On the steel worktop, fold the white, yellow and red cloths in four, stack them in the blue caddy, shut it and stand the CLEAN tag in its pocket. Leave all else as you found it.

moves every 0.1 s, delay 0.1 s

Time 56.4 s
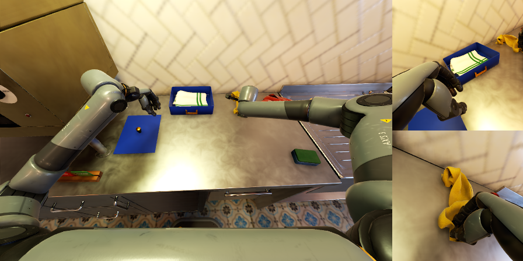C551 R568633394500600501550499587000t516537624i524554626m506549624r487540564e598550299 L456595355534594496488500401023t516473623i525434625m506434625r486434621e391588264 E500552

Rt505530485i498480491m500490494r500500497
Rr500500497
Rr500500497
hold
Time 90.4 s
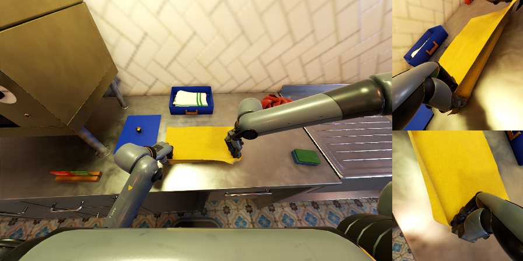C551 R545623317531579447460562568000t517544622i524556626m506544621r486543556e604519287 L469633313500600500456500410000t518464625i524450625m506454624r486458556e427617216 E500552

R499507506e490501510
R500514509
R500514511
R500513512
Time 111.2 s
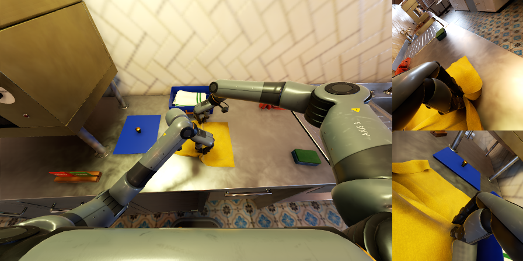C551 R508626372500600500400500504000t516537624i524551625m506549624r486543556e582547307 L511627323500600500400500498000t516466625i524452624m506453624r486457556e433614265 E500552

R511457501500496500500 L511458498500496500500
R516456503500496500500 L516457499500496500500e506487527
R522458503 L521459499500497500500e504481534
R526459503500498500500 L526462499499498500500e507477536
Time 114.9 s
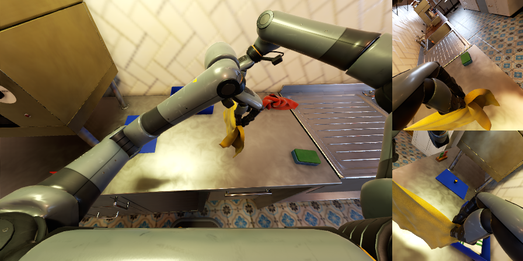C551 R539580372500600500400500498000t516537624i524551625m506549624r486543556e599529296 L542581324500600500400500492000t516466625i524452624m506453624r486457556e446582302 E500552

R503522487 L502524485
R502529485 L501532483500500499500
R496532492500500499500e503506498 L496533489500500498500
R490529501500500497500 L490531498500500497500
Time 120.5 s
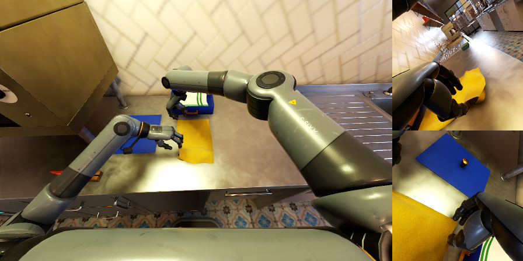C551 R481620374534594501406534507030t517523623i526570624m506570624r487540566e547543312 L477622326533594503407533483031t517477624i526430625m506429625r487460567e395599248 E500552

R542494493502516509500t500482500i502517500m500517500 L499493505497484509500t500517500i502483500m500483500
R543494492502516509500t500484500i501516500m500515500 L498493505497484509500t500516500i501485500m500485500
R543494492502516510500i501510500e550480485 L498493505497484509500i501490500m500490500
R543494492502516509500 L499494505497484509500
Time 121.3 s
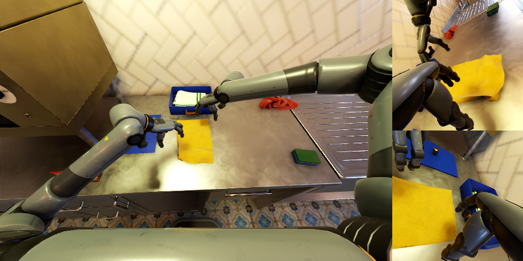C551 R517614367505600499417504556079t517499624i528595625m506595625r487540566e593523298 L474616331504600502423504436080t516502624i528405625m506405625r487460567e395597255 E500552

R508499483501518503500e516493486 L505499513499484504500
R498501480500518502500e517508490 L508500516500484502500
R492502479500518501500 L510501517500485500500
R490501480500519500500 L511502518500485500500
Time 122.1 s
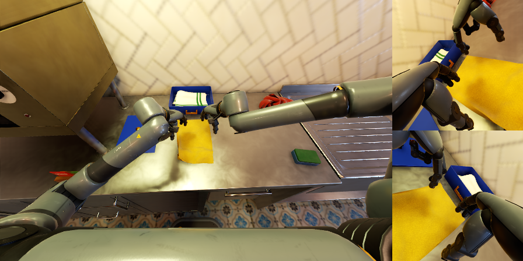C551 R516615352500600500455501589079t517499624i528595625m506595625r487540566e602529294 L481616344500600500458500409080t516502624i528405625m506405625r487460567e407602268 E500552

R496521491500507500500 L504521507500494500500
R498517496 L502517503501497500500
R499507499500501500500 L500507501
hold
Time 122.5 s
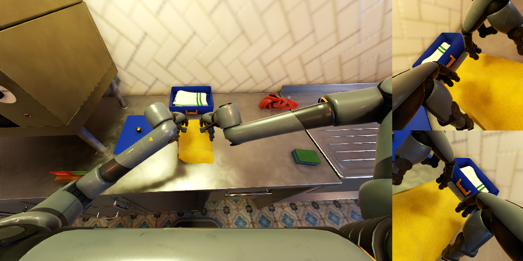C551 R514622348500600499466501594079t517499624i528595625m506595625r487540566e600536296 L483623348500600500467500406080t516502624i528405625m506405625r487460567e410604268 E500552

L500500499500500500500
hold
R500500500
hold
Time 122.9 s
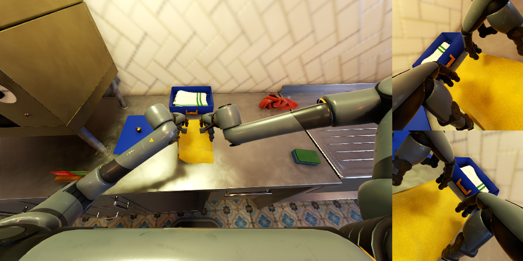C551 R514622348500600500466501594079t517499624i528595625m506595625r487540566e600536296 L483624348500600500467500405080t516502624i528405625m506405625r487460567e410604267 E500552

R500501500e498499501 L500499501
Re498498501
hold
hold
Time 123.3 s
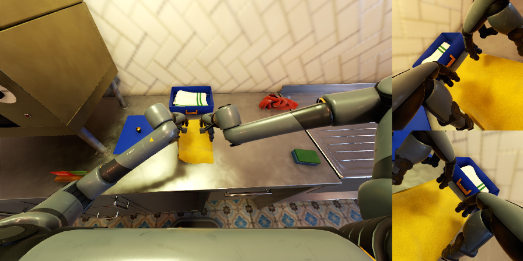C551 R514622348500600500466500594079t517499624i528595625m506595625r487540566e600535297 L483624348500600500467500405080t516502624i528405625m506405625r487460567e410604268 E500552

R501510503500504501500 L500510501500495499500
R502520505500507502500 L501520503499489498500
R502523504499506502500 L501523503499489498500
R502520504499505502500 L501521502500493498500
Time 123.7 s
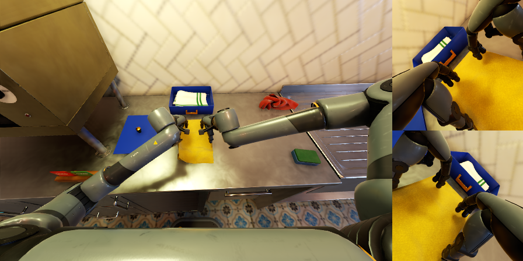C551 R515628350499600499472500596079t517499624i528595625m506595625r487540566e600539298 L483629349502600499477500403080t516502624i528405625m506405625r487460567e412606266 E500552

R501518502 L501518501500496499500
R500515500501501501500t500503500i500497500m500497500e499509503 L500515500t500498500i500502500m500502500
R500509498t500505500i500495500m500495500 L499509499t500496500i500504500m500505500
R501507496t500505500i500495500m500494501 L499506497m500505500
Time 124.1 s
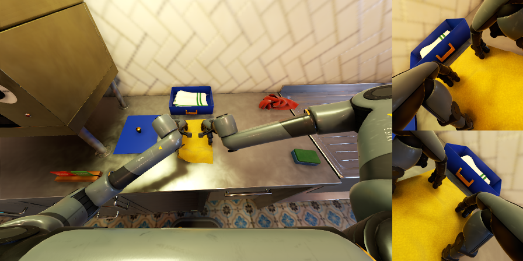C551 R515634351496600501476498597076t517500624i528592625m506593624r487540566e599545299 L483636350503600500482501402077t516500624i528407625m506405624r487460567e414609264 E500552

R502507496t500505500i500495500 L499506497499500500500t500496500i500504500
R502507497t501505500i500495500m500494501 L499506497t500496500i500504500m500505501
R502507496t500506500i500495500 L499506497t501496500i500504500m500505501
R502507496t500506500i500495500m500495500 L499506497t501496500i500504500m500505500
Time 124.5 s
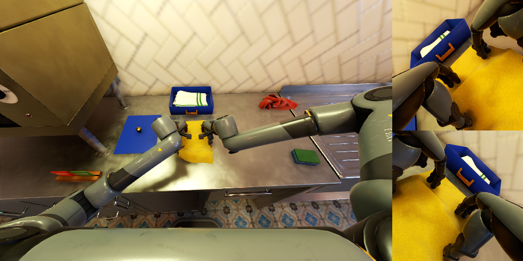C551 R515634350496600501475498597067t516505623i527586625m506590624r487540566e599545299 L483635348504600501482501402069t516496624i527412625m506409624r487460567e414609263 E500552

R502507496t500506500i500495500m500495500 L499506497t501496500i500504500m500505500
R502507496t501506500i500495500m500495500 L498506497t501495500i500504500m500505500
R502507496t501506500i500495500m500495501 L498506496t501495500i500504500m500505500
R503507496i500495500m500495501 L498506496t501495500i500504500m500505500
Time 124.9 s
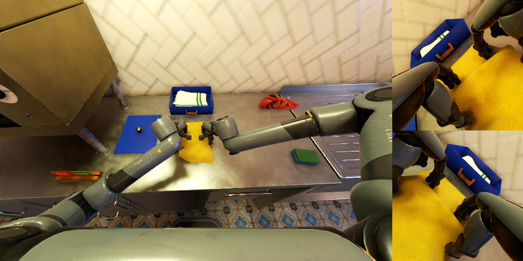C551 R515634348496600501475499597058t516509623i527581625m506587624r487540566e600545298 L483635347504600500482501402061t516492623i527416625m506413624r487460567e413609262 E500552

R503507496t501506501i500495500m500495501 L498506497t501495500i500505500m500505500
R503507496i500495500m500495501 L498506497t501495501i500505500m500505501
R503507496t501505500i500495500 L499506497i500505500
R503508497t501504500i500495500m500495500 L498506497t501496500i500505500m500505500
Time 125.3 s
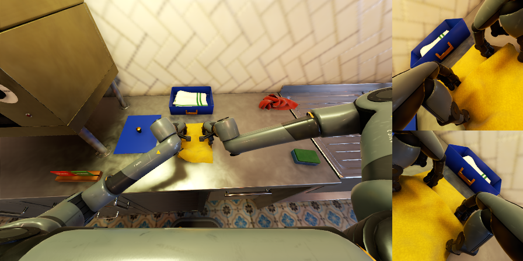C551 R515634347496600500475499597048t516514624i526574625m506583624r487540566e600545298 L483635346504600500482501402051t516487624i526421625m506418624r487460567e413609261 E500552

R503508497t501504500i500495500m500495500 L498506497t501497500i499505500m500505500
R503507496t501504500i500495500 L498506497t501496500i499506500m500505500
R504507496t501504500i500495500m500495500 L498506497t501496500i499506500m500505500
R504507496t501504500i500495500 L498506497t501496500i499506500m500505500
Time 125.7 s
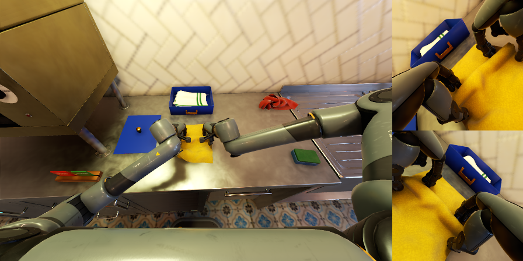C551 R516634346496600500475499597039t516519623i525569625m506580624r487540566e601545297 L483635344504600500482501402041t516482624i526428625m506422624r487460567e412609260 E500552

R503507496t501503500i500495500m500496500 L498506497t501496500i499506500m500505500
R503507497t501503501i499495500m500496501 L498506497t501496500i499507499m500505500
R503507497t501503501i499494500m500496501 L498506497t501496500i499507499m500505500
R504507496t501503501i499494500m500496501 L498506497t501496500i499506499m500505500
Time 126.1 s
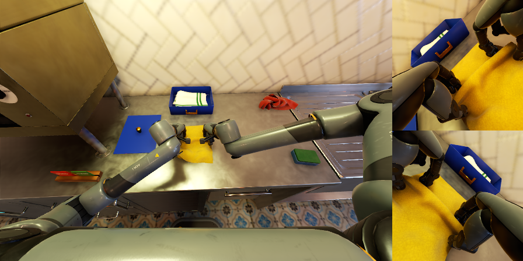C551 R516634345496600500475499597029t516524623i525563625m506575624r487540566e601545297 L482635343504600500482501402030t516477623i525435625m506428624r487460567e412609259 E500552

R503508496t501504500i499494500m500495500 L498506497i500504500m500504500
R503508496t501504500i499494500m500495500 L498506497t500497500i500504500m500504500
R503507496t501504500i499493499m500495500 L498506497t500497500i500504500m500504500
R503507496t501503500i499493499m500495500 L498506497i500504500m500504500
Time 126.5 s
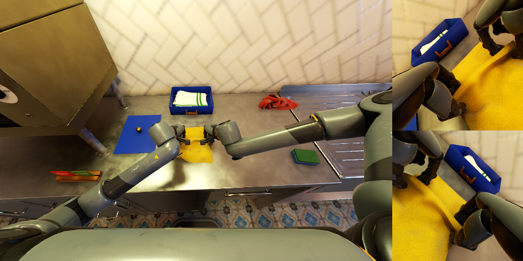C551 R516634343496600500475499597017t516529623i524556625m506571624r487540566e602545297 L482635342504600500482501402020t516472623i525440624m506432624r487460567e411610258 E500552

R503507497t501503500i499493499m500496500 L498506497t501498500i500504500m500504500
R504507497t501503500m500496500 L498506496t501498500i500504500m500504500
R504507496m500496501 L497506496t500498501i500505500m500504501
R504507496t500504500i500496499m500500501 L497506497t500498501i500505500m500504500
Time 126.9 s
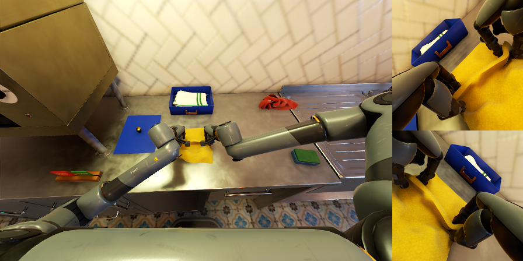C551 R516634342496600500475499597010t517532623i524551625m506567625r487540566e603545296 L482635340504600501482501402013t517469623i524445625m506435624r487460567e411610256 E500552

R504506497m500501500 L497505498t500497501i499506500m500499500
R504506499498501499500t500505500i500498499 L497505499t500495500i499506499m500499500
R503505500t501505498i500495498m500496499 L498504500t500495500
R503504500t502516494i499489496m500490497r500500498 L498503500t500494500i500503499
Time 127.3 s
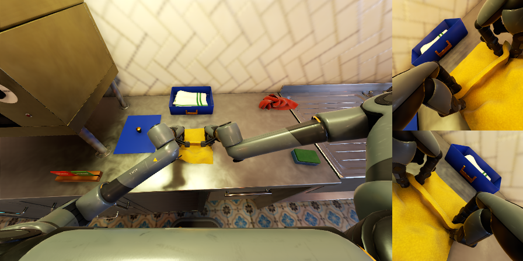C551 R517634341496600499475500597009t517534624i524552625m506568624r487540566e603545296 L482635339504600500482501402009t517466624i524447626m506435625r487460567e411610256 E500552

Rt503527489i499483493m500485495r500500497 L498503501t501493498i499507498m500503499
Rt504530487i498481492m500486495 Lt502481493i499513495m500509497r500500498
R502503500r500500497 Lt503470487i498519492m500515494r500500497
Rt505529487i498480491r500500497 Lt504469486i498520491m500513495
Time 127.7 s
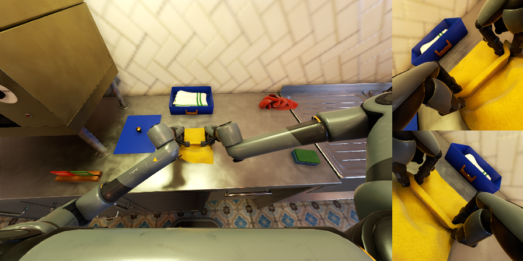C551 R517634341496600499476500597001t516536623i524552625m506557621r487540564e603545295 L482635339504600500482501402003t517464624i524448625m506441623r487460565e411610256 E500552

Ri498480491m500494497 Lr500500497
Rr500500497 Lt504469486r500500497
Rm500493497 Lr500500497
R502501500r500501497 L498500501r500500497
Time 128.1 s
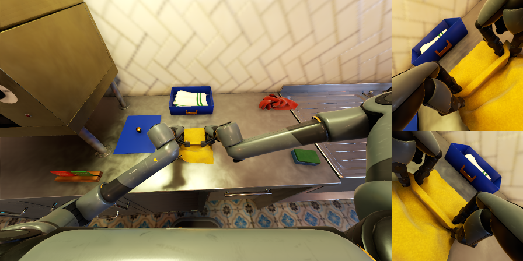C551 R517634341496600499476500597001t516537623i524552625m506557622r487541560e603545295 L482635339504600500482501402000t517464624i524448625m506445622r487460562e411610256 E500552

R502495500501500499500 L499495500
R502486501502499499500t505530487r500501498e501488498 L499485500501500501500t504469486m500507497r500499497
R501473501503498499500r500501499 L499472499503500502500
R500464501503498499500r500501499 L499463500504500502500
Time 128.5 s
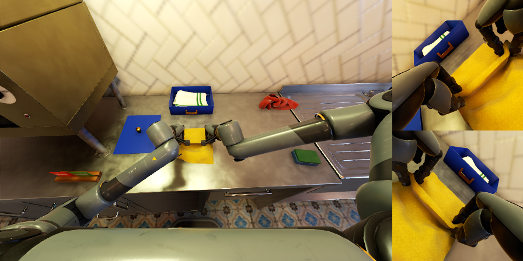C551 R517627340497600502474498597001t516537623i524553626m506557622r487542557e604541294 L482629339503600502483502402000t517463624i524448626m506446622r487459558e411609257 E500552

R500460505504499499500 L499460504504500501500t504468485r500499499
R499460512505499499500m500492496 L498459510505500501500
R497460520506499500500e499479496 L496460518506500500500r500499499
R497466521505499501500e498483497 L496465521506500499500r500499499
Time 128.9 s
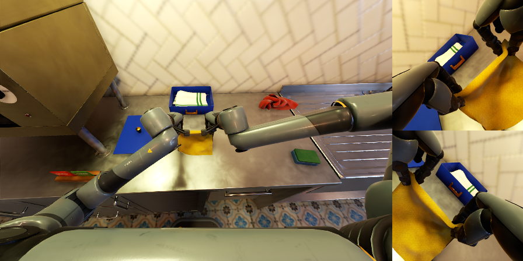C551 R516612345498600508473492596001t516537623i524553626m506557622r486543557e605534292 L481613342502600508483508402000t517463624i524447626m506446622r487458557e412607263 E500552

R498475516504500501500e498489498 L496475516504500500500
R499486509 L497485509502500500500
R500494504 L499494504
R501499501501500500500 L500499501501500500500
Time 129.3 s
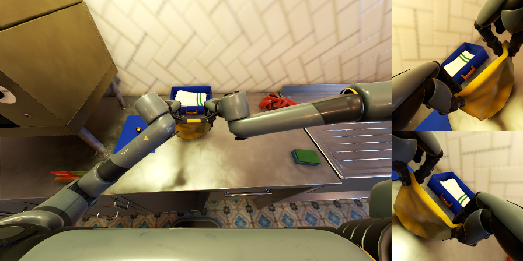C551 R515603350496599513473487595001t516537623i524553626m506557622r486543557e605529291 L480604348503599513483513402000t517463624i524447626m506446622r486457556e413605270 E500552

hold
hold
hold
hold
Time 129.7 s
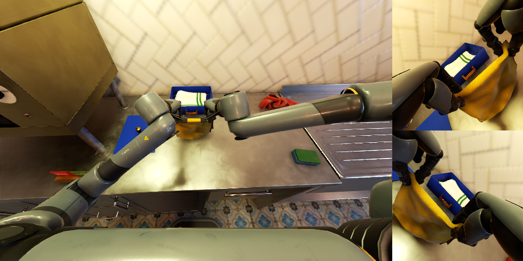C551 R515602351496599513473486595001t516537623i524553626m506557622r486543557e605529291 L480604349503599514483514402000t517463624i524447626m506446622r486457556e413605270 E500552

hold
hold
hold
hold
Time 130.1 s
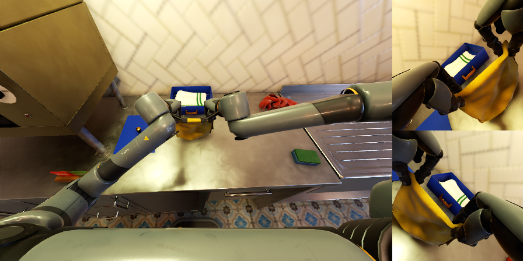C551 R515602351496599513473486595001t516537623i524553626m506557622r486543557e605529291 L480604349503599514483514402000t517463624i524447626m506446622r486457556e413605270 E500552

hold
hold
hold
hold
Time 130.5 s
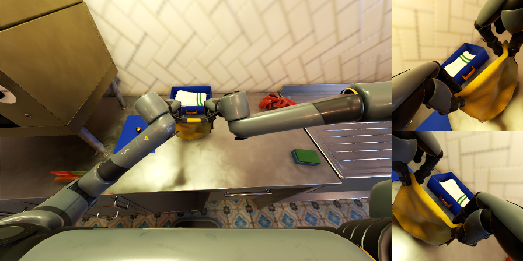C551 R515602351496599513473486595001t516537623i524553626m506557622r486543557e605529291 L480604349503599514483514402000t517463624i524447626m506446622r486457556e413605270 E500552

hold
hold
R500500507 L499499506
R499499515501500500500 L499498515501500500500
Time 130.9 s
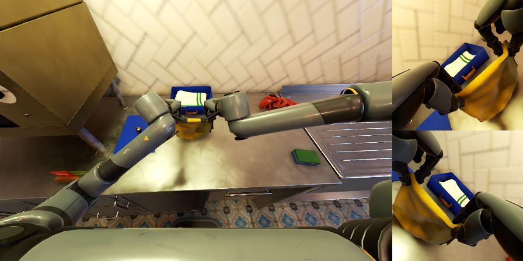C551 R515602351496599513473486595001t516537623i524553626m506557622r486543557e605529291 L480604349503599514483514402000t517463624i524447626m506446622r486457556e413605270 E500552

R499498528502501501500 L498498528503499500500
R498498540503501501500 L498498540504499499500
R498499547504501501500e485504514 L497498547504499499500e505489520
R498500550505501501500e484505514 L497498550505499499500e506487521
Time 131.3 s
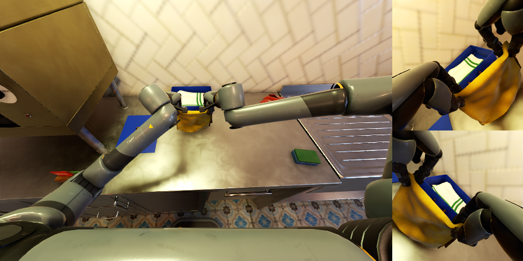C551 R514601367495598517474482595001t516537623i524553626m506557622r486543557e600530296 L479602365503598518484518403000t517463624i524447626m506446622r486457556e415601278 E500552

R498500550506500501500e484509514 L497499551506500499500
R498501549506500502500e483511514 L497500550506500499500
R498504550505500502500 L497503550505500499500
R498507550504500501500 L496506550504500499500
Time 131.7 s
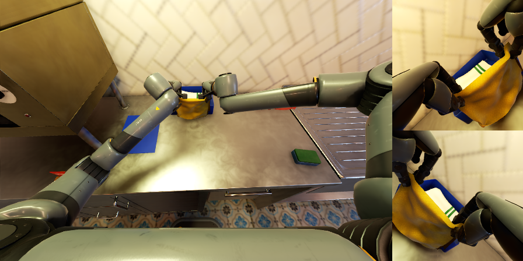C551 R513601387494597524475475594001t516538623i524553626m506557622r486543557e594533301 L479602385504597524485525404000t517463624i524447626m506446622r486457556e419597284 E500552

R498511549 L496510549503500499500
R498514547e468515516 L496513548
R498516544e466515514 L497515544
R498518540 L497517540
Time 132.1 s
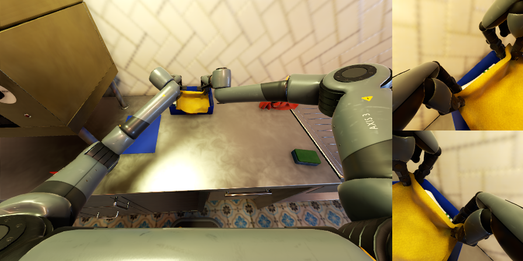C551 R512606408493596526475474593001t516538623i524553626m506557622r486543557e582539307 L478607406504596526485527405000t517463624i524447626m506446622r486457556e426590293 E500552

R499520536 L497519536
R499521532 L497520532
R499522525 L497521526
R500522519 L497522519
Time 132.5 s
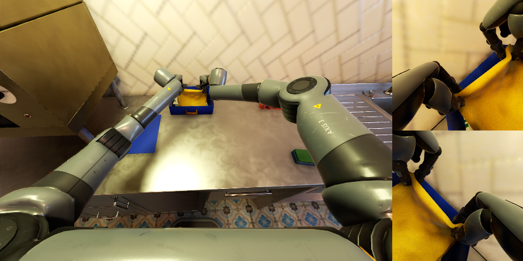C551 R511615423493596526475473593001t516538623i524553626m506557622r486543557e565548312 L477616421505596526484527405000t517463624i524447626m506446622r486457556e436583301 E500552

R500522511 L498522510
R500521504 L498521504
R501517501 L499516501
R501511501 L499510500
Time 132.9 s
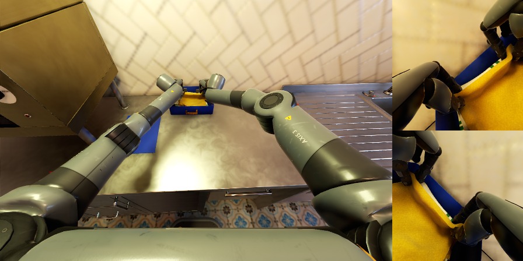C551 R511624426493596526475473593001t516538623i524553626m506557622r486543557e554558311 L477625425505596527484527405000t517463624i524447626m506446622r486457556e444580303 E500552

L499505500
hold
hold
hold
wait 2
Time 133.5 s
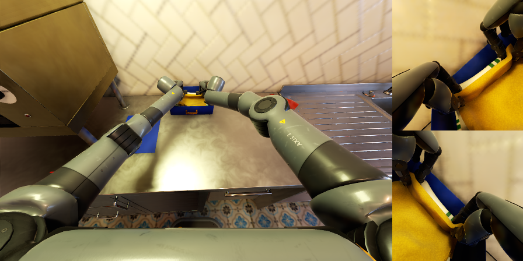C551 R511626427493596526476473593001t516538623i524553626m506557622r486543557e551561311 L477627425504596527484527405000t517463624i524447626m506446622r486457556e445580303 E500552

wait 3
R502500500505500498500
R501501498508499498500t504524490i499483493m500494498r500500501e519502500 Lt503474489i499517493m500504498r500500502
R500503497509498498500t502509496i500499499m500501500r500499505 Lt502490496i500501499m500497501r500501505
R500498504507498498500t501494500i501509499m500507502r500500507 L499496505t500506499i501490499m500490502r500504507
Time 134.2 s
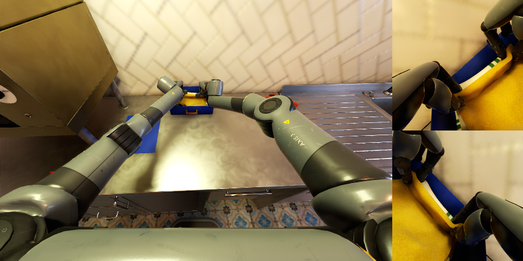C551 R511626427496593535474465590001t516538623i524554626m506558623r487542558e556562310 L477627425504596527484527405000t517462623i524446626m506444622r487458558e445580303 E500552

R501493512t501489501i501512499m500509502r500498508 L499490513t500510500i501487499m500489502r500502507
R499483516501500500500t500487502i501513499m500508502 L498483516t500513501i501487499m500491502r500500506
R498476514501500501500t500493501i501507500m500503501r500499503 L499477513t500507501i501493500m500496501r500499504
R501472507t500498500i500501500 L499471506i500499500m500499500r500500502
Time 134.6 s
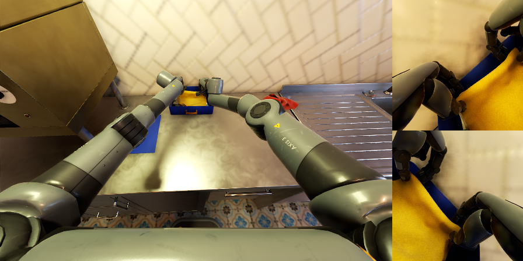C551 R511621432496592538473462589022t517527624i525567625m506567625r487540566e550563310 L476622430504596527484527405022t517472623i525434625m506434624r487460566e451573306 E500552

R505470500500501500500 L499465499
R511469494499502499500 L497465491499499500500
R517473487497503500500 L495471481m500497501
R525478479496504500500 L493476472498499500500m500500501e461519488
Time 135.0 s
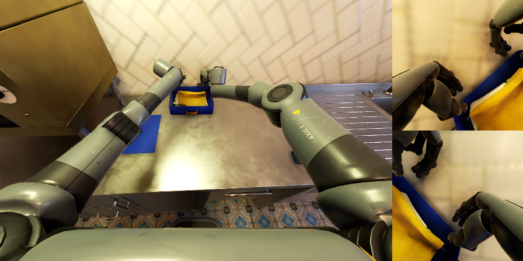C551 R515608431497593538474463589022t517527624i525566625m506566625r487541566e557552312 L475608428504596526485527405023t517473624i525434625m506434624r487460567e445572307 E500552

R532483473495506500500 L492481464497499501500
R538487470494507500500e542467488 L492485459496499501500m500501500
R541490469493507500500 L492488457496499500500
R543493470492507500500 L491489457496499500500
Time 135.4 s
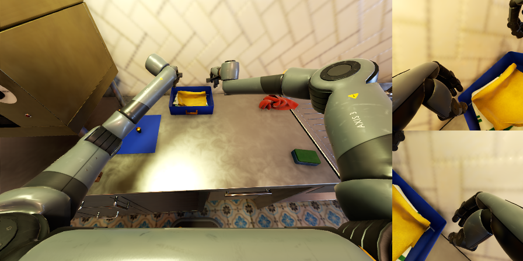C551 R531601418500595530484470594022t517527624i525566625m506566625r487541566e581535307 L471599411503597523487523404023t517473624i525434625m506434625r487460567e427583299 E500552

R543494472492508500500 L490490457495499499500
R544496476493508500500t500496500i500504500m500504500e526480482 L489492458494500496500t500505500i501494500m500494500
R546499481494509501500e522485483 L488494459494500493500t500511500i501489500m500489500
R548503487494510501500t500497500e518490485 L487497460494499489500i501490500
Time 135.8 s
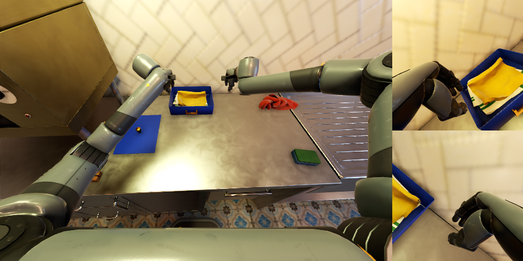C551 R548599408502597522494478597026t517525624i525568625m506568625r487541566e591528301 L467596395507598517489518402028t517476624i526431625m506431625r487460567e419588293 E500552

R551506491494510501500 L486499461493499486500
R551506495494511502500 L486500461493500485500
R552508496494511502500 L485501461493499484500
R551507496495511501500e508499493 L485501460493499484500
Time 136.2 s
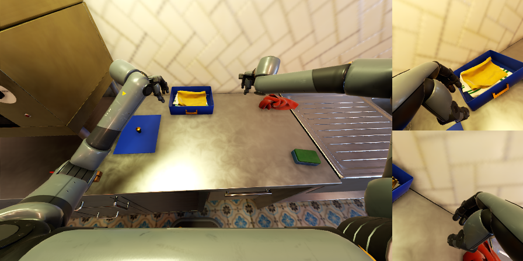C551 R570601405502599513511486598030t517524624i526570625m506570625r487541566e599526295 L462595377527596509493511401044t517484624i526423625m506423625r487460567e411595281 E500552

R551507495496511501500e507499494 L485501460493500484500
R551506496496511501500 L486501461493500483500
R552507496495511501500 L486502461493499483500
R540505497496508501500 L489502469494499487500
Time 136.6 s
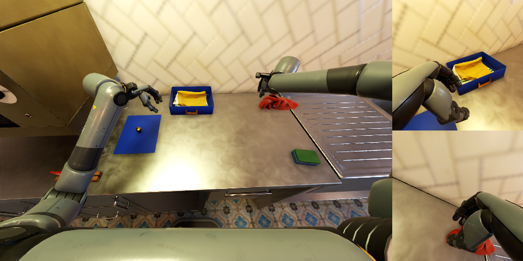C551 R593604403502600506527494596030t517524624i526570625m506570625r487541566e602526293 L456595361550586501496504400045t517484624i526423625m506423625r487460567e407603266 E500552

R518502498 L495501485497500494500
R504500500500501500500 L498500496
L499500500
hold
